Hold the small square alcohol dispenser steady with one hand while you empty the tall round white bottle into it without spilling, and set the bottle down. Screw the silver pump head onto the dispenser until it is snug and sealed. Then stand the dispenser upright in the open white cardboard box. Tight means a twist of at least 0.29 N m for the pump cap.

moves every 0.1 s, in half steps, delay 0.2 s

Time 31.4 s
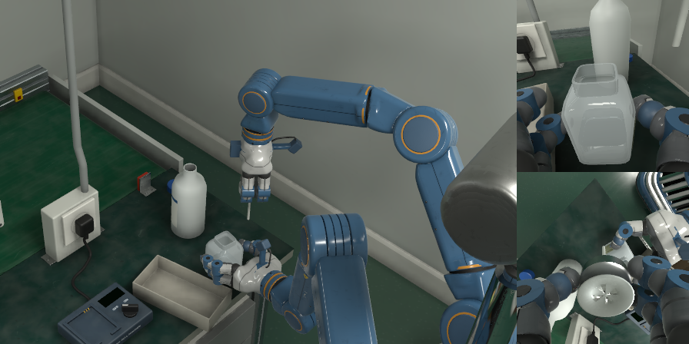C541 R517772554500600500520500402042t500468615i516531617m484533617e587710522 L512810542434514574575503566064t500536615i515440617m485459617e548730474

R460508461500446500500
R466518466500446500500
R480538480500446500500
R494558494500448500500
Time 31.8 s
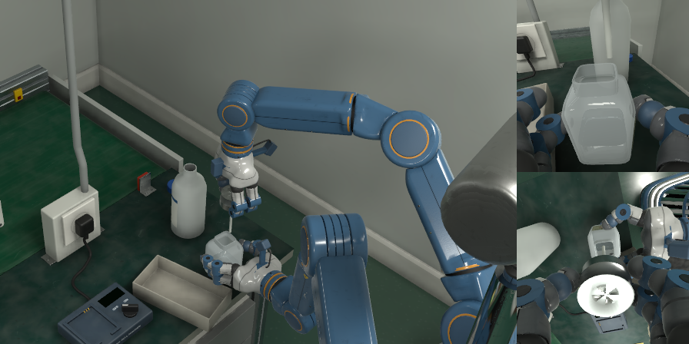C541 R508774546500600500558500419042t500468615i516531617m484533617e581713521 L512810542434514574575503566064t500536615i515440617m485459617e548730474

R501566501500450500500
R500560500500454500500
R500550500500462500500
R500540500500468500500
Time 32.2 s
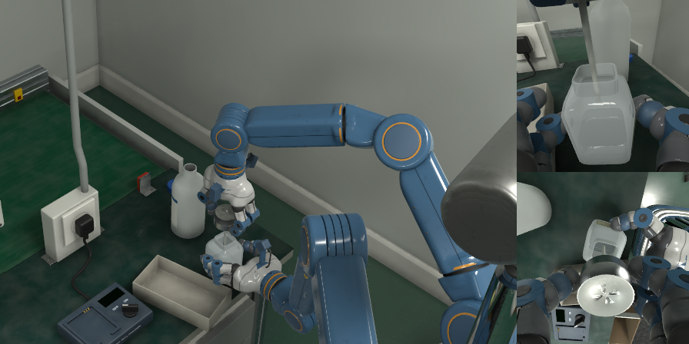C541 R507788545500600500584500447042t500468615i516531617m484533617e580718525 L512810542434514574575503566064t500536615i515440617m485459617e548730474

R500528500499476501500i496484494m503482493
R500518500500484500500
R503510500
hold
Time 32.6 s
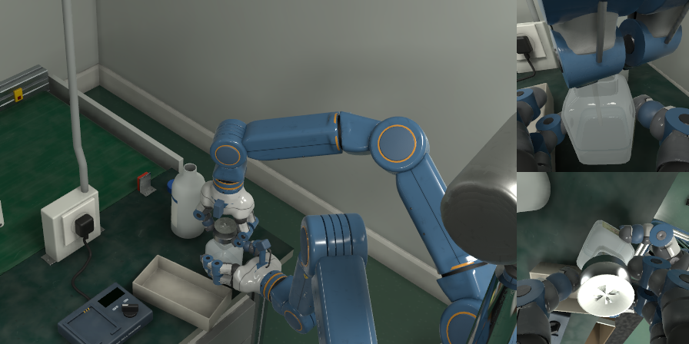C541 R507794545500600500593500463042t500468615i516531617m484533617e580720527 L512810542434514574575503566064t500536615i515440617m485459617e548730474

hold
hold
hold
hold
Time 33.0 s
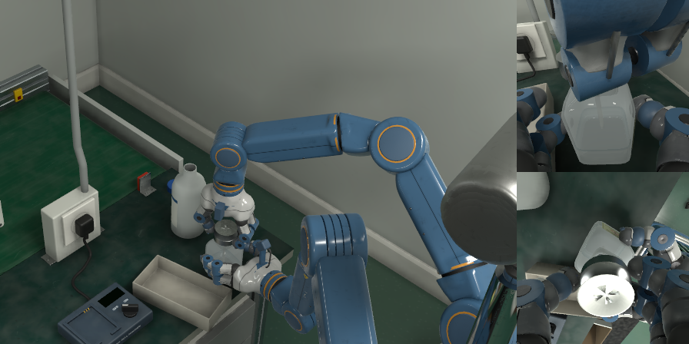C541 R507795545500600500593500464042t500468615i516531617m484533617e580721527 L512810542434514574575503566064t500536615i515440617m485459617e548730474

R499498501
hold
Ri495484494m504482493
hold
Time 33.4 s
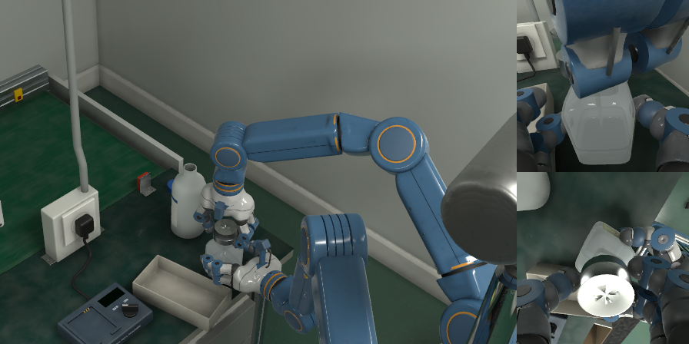C541 R507795545500600500593500464042t500468615i516531617m484533617e580721527 L512810542434514574575503566064t500536615i515440617m485459617e548730474

hold
R501502499
R501506499
R503508500
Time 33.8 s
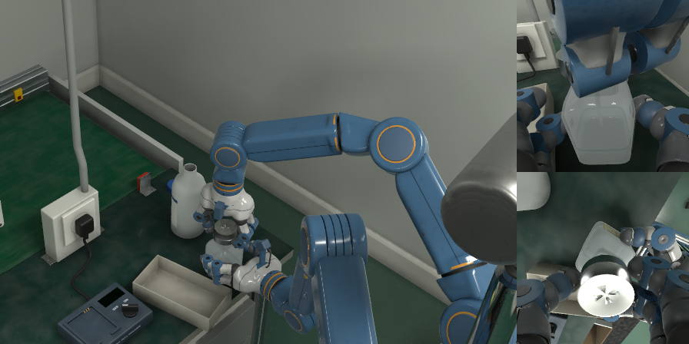C541 R507795545500600500593500464042t500468615i516531617m485533617e580721527 L512810542434514574575503566064t500536615i515440617m485459617e548730474

R503510500
R500510500
R500510500
R500508500
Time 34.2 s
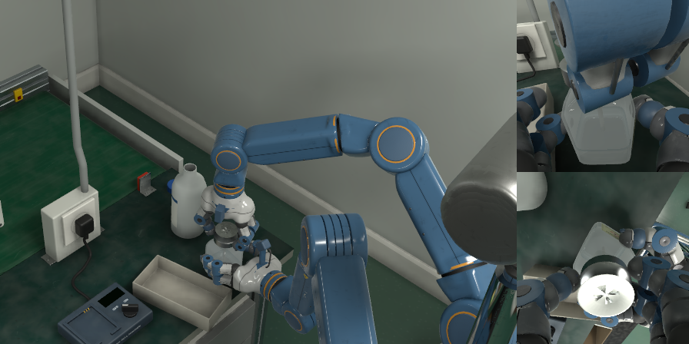C541 R508797545500600500593500464042t500468615i516531617m484533617e580721527 L512810542434514574575503566064t500536615i515440617m485459617e548730474

R500510500
R500510500
hold
R501508501
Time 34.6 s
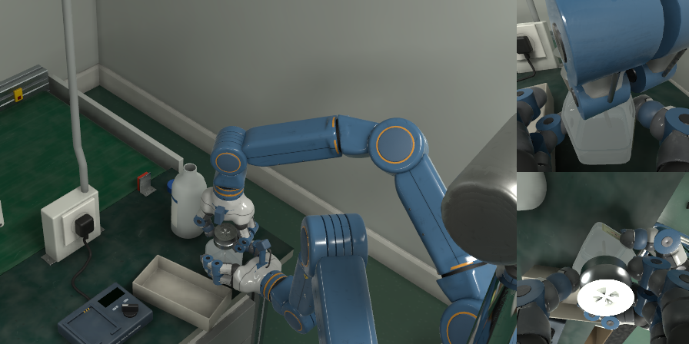C541 R508798545500600500593500464042t500468615i516531617m484533617e580722527 L512810542434514574575503566064t500536615i515440617m485459617e548730474

hold
hold
R501508501499522501500i494484494m505482492
R501508501499548501500
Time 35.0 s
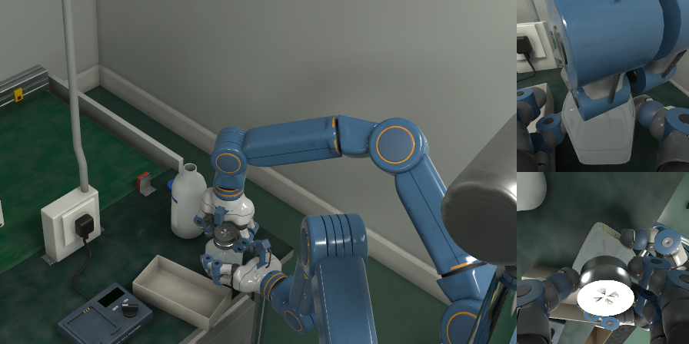C541 R508798545500600501593500464042t500468615i516531617m484533617e580722527 L512810542434514574575503566064t500536615i515440617m485459617e548730474

R501510501499570499500
R503510500499586499500
R501504499499598501500
R501502499499606501500
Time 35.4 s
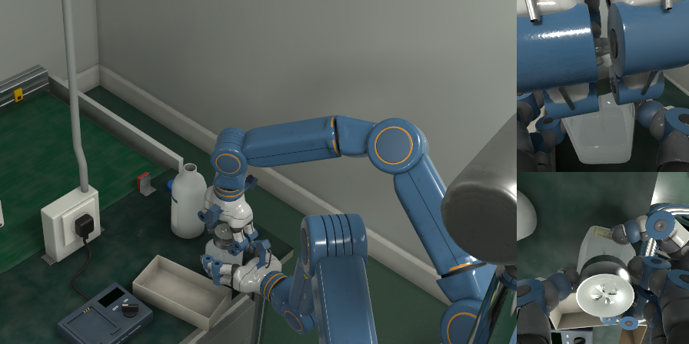C541 R508799545500600500565500424042t500468615i516531617m485533617e579720526 L512810542434514574575503566064t500536615i515440617m485459617e548730474

R501502499500608500500
R500502497500608500500
R500502497500608500500
R500502500500610500500
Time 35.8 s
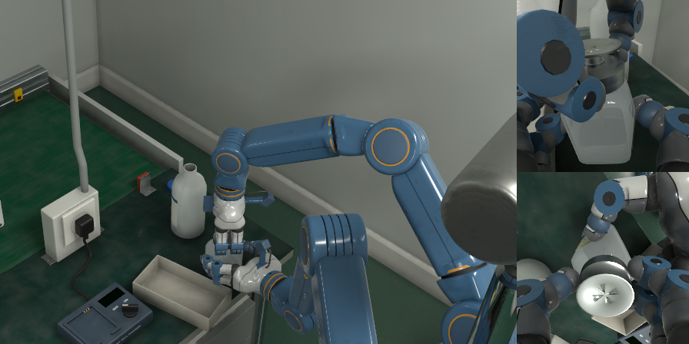C541 R508799545500600500491500400042t500468615i516531617m485533617e577717522 L512810542434514574575503566064t500536615i515440617m485459617e548730474

R500502500500610500500
R500502500500610500500
R500502500500608500500
R500502500500608500500
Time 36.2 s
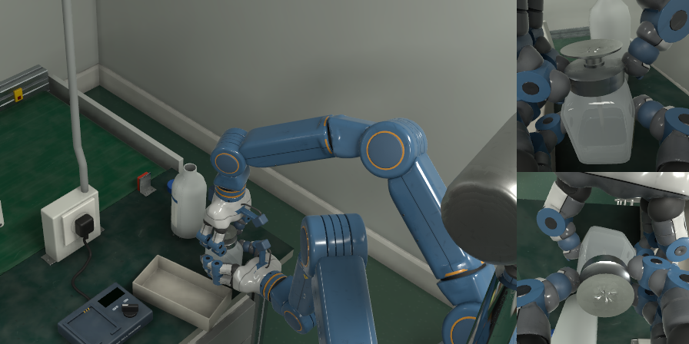C541 R508799545500600500421500439042t500468615i516531617m485533617e574714518 L512810542434514574575503566064t500536615i515440617m485459617e548730474

R500502500500610500500
R500502500500610500500
R500502500500610500500
R500502500500608500500i492484494m504482494
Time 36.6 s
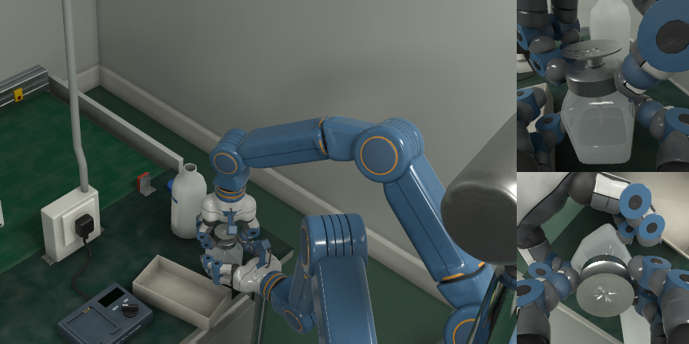C541 R508799545500600500400500506042t500468615i516531617m485533617e572713515 L512810542434514574575503566064t500536615i515440617m485459617e548730474

R500502500501608499500
R501502501501608499500
R501502499500608500500
R501502499500608500500
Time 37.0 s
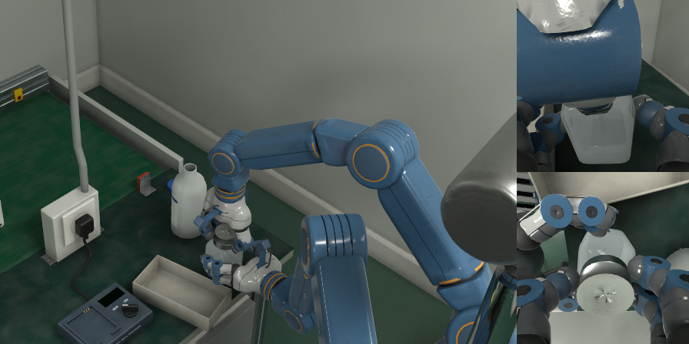C541 R508799544500600500436500577042t500468615i516531617m485533617e569711510 L512810542434514574575503566064t500536615i515440617m486459617e548730474

R501502499500608500500
R500502500500608500500
R500502500500610500500
R500502500500610500500
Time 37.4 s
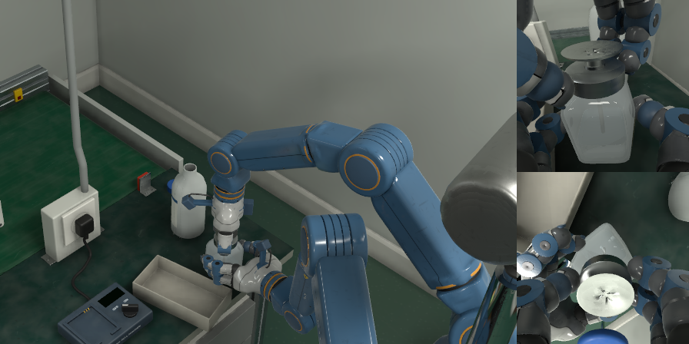C541 R508799544500600500513500599042t500468615i516531617m485533617e565711505 L512810542434514574575503566064t500536615i515440617m486459617e548730474

R501502499500608500500
R501502499500606500500e486504483
R501502499500602500500e493502493
R500502500500596500500e497502500
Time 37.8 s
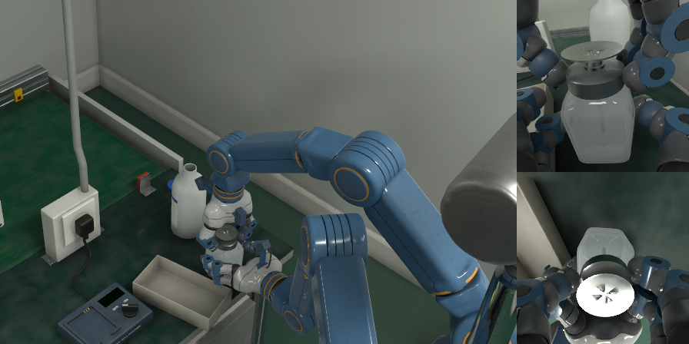C541 R508799545500600500582500558042t500468615i516531617m485533617e561711499 L512810542434514574575503566064t500536615i515440617m486459617e548730474

R500502500500588500500e500502503
R501502499499580501500
R501502499499568501500e499500501
R500502497499556499500
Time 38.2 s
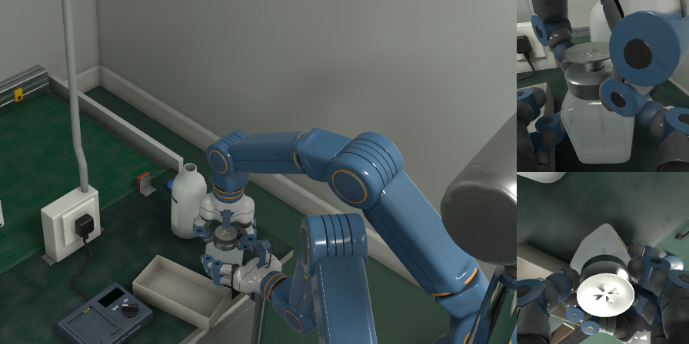C541 R508799545500600500599500484042t500468615i516531617m485533617e560711498 L512810542434514574575503566064t500536615i515440617m485459617e548730474

R499502499500546500500e501502504
R500502497500536500500
R501502499500520500500
R499502499i489485493m501482493
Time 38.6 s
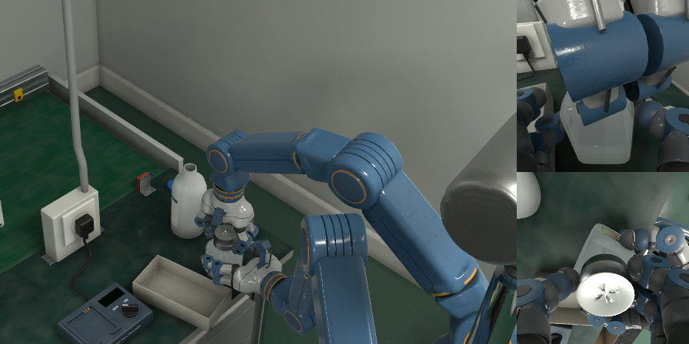C541 R508800545500600500587500451042t500468615i518530617m488533617e560712499 L512810542435514574575503566064t500535615i515440617m485458618e548730474

hold
hold
hold
hold
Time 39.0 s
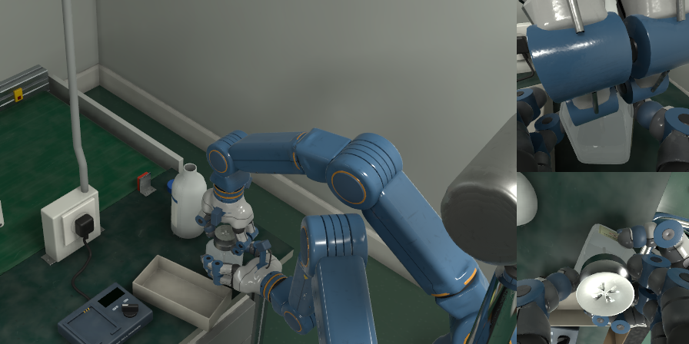C541 R508800545500600500586500449042t500468615i518530617m488533617e560712499 L512810542435514575576503565064t500535615i515440617m485458618e548730474

Rm500482493
hold
hold
hold
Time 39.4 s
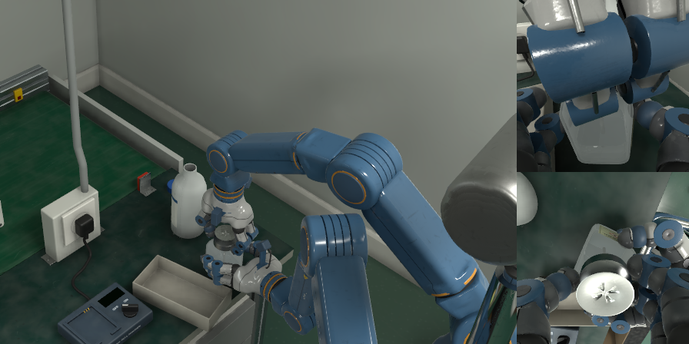C541 R508800545500600500586500449042t500468615i518530617m488533617e560712499 L512810542435514575576503565064t500535615i515440617m485458618e548730474

L500500503500482500500
L501500504500468500500e513516510
Ri488485493m499482493 L503500506500466500500
L501500504500472500500e500520508
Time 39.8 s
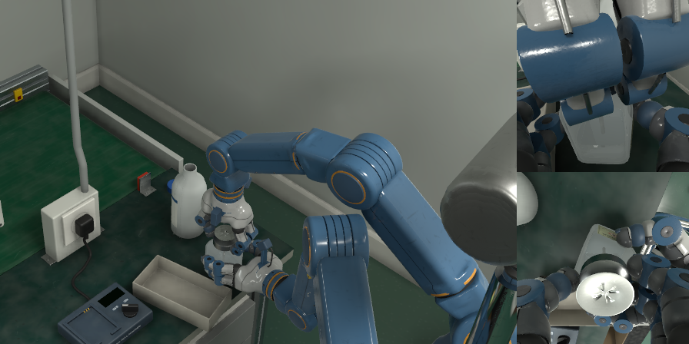C541 R507800545500600500586500449042t500468615i518530617m488533617e560712499 L512810542429514569570503571063t500534615i515440617m486457618e549730474

L501500501500482500500
hold
hold
hold
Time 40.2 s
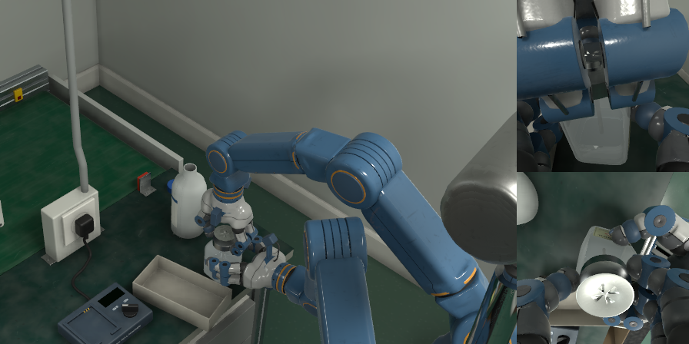C541 R507800545500600500586500449042t500468615i517530617m487533617e560712499 L512810543420513558559503581063t500533614i515440617m486456618e550734476

hold
hold
hold
hold
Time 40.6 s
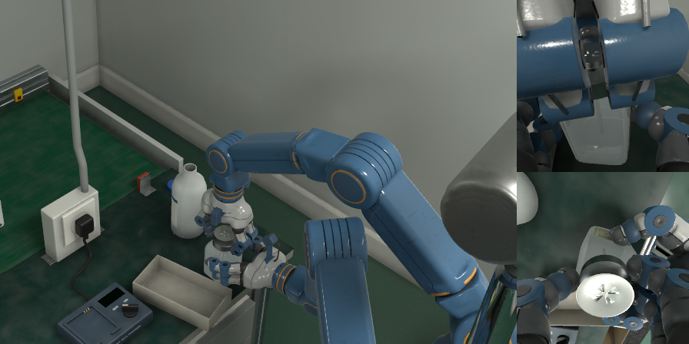C541 R507800545500600500586500450042t500467615i517530617m487533617e560712499 L513810543420513558559503581063t500533614i515440617m486456618e550734476

hold
Rt501519492i487486494m498482494 L500500500499492499500
L500500503499486499500
L500500503500486500500
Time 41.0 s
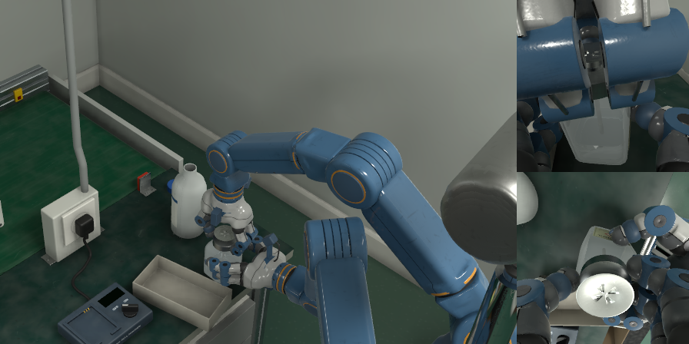C541 R507800545500600500586500450042t500467615i517530617m487533617e560712499 L513810543419514558559503581063t500533614i515440617m486456618e550734476

L501500501501488499500
hold
L500500500500494500500
hold
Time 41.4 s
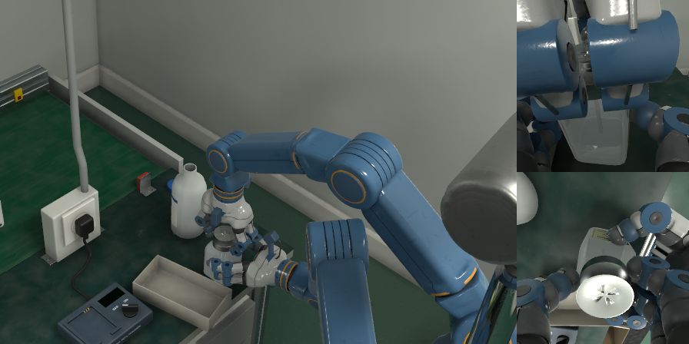C541 R508800545500600500586500450042t500467615i516530617m486533617e560712499 L513810543416514552553503585062t500532614i515440617m486455618e551735477

hold
hold
hold
hold
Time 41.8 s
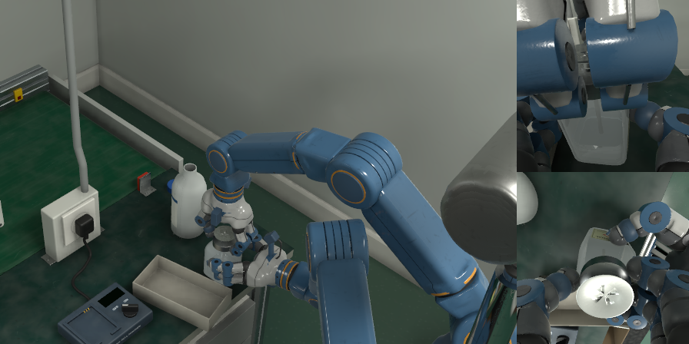C541 R508800545500600500586500450042t500467615i516530617m485533617e560712499 L513810543416514552553503585062t500532614i515440617m486455618e551736477

hold
hold
hold
L501498501500490500500
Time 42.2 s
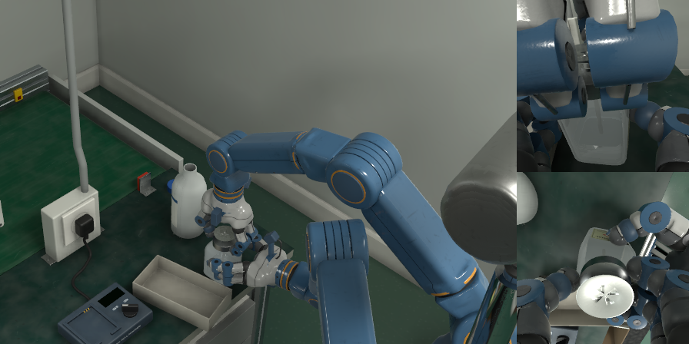C541 R508800545500600500586500450042t500467615i516530617m485533617e560712499 L513810543416514552553503585062t500532614i515440617m486455618e551736477

L500498503500486500500
L500500503499486499500
L501500501500488497500
L500500500501490499500
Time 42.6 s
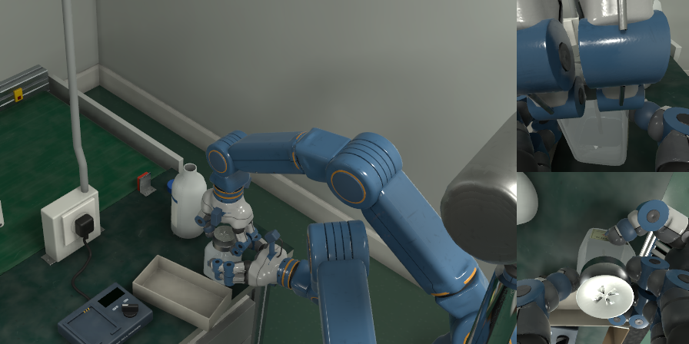C541 R508800545500600500587500450042t500467615i516530617m486533617e560712499 L513810543413514547548504588062t500531613i515440617m486454619e551737477

hold
hold
hold
hold
